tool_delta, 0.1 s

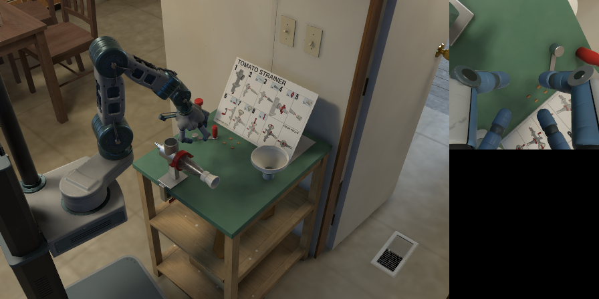R -103 1107 1369, 20 93 32, 64 -37 67, 61, tips 0 -40 157, 40 0 157, 0 40 157, -40 0 157. Base. Camera 2031, 0 66 75, 100 0 0

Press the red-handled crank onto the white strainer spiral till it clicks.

R540509523496486487499i500500500m500500500r500500500 B500500500
